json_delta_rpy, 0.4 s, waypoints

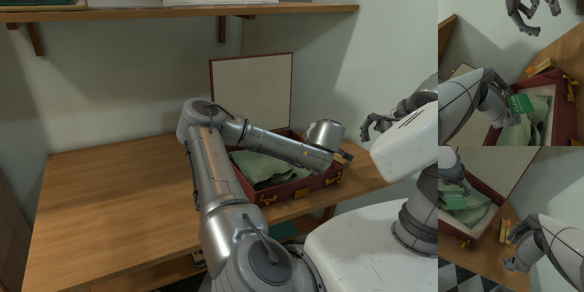R 516 -392 183, 0 0 -100, 100 5 0, 43, tips 14 21 134, 25 80 135, 7 80 135, -11 43 71. L 571 -179 154, 45 5 -89, -70 64 -32, 30, tips 13 -18 134, 17 -80 135, 7 -48 70, -11 -46 62. Base. Camera -123 355 659, 82 -25 -52, -28 -96 1

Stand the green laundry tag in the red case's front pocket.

{"right": {"position": {"x": 0.1, "y": 0.0, "z": -0.1}, "thumb": {"thumb_x": 0.3, "thumb_y": -0.3, "thumb_z": 0.0}, "index": {"index_x": 0.0, "index_y": 0.1, "index_z": 0.0}, "middle": {"middle_x": 0.0, "middle_y": 0.1, "middle_z": 0.0}, "ring": {"ring_x": 0.0, "ring_y": 0.0, "ring_z": 0.1}}, "left": {"position": {"x": -58.9, "y": 29.4, "z": -1.7}, "rotation": {"roll": 19.8, "pitch": -7.2, "yaw": -19.3}, "grip": 0.14, "thumb": {"thumb_x": 0.1, "thumb_y": -8.1, "thumb_z": -0.7}, "index": {"index_x": 0.5, "index_y": 7.2, "index_z": -1.0}, "middle": {"middle_x": 0.0, "middle_y": 0.0, "middle_z": -0.1}, "ring": {"ring_x": 0.0, "ring_y": 0.8, "ring_z": 0.6}}}
